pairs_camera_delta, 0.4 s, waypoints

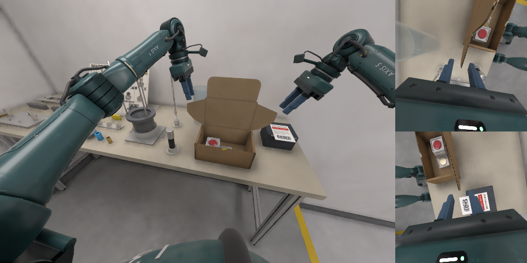R 317 -86 476, -42 65 63, 23 -59 77, 34. L -31 -150 534, 24 80 56, -21 60 -77, 35. Base. Head 13 37. Camera 426, 0 -80 -60

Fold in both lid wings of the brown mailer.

R: position x=-25 y=+34 z=+29 rotation rx=-0.5 ry=-0.1 rz=-0.7 | L: position x=+11 y=+40 z=+21 rotation rx=+0.0 ry=+0.7 rz=+0.5 | base forward=+0 left=+0 turn_left=+0.0 | head pan=-0.1 tilt=+0.0
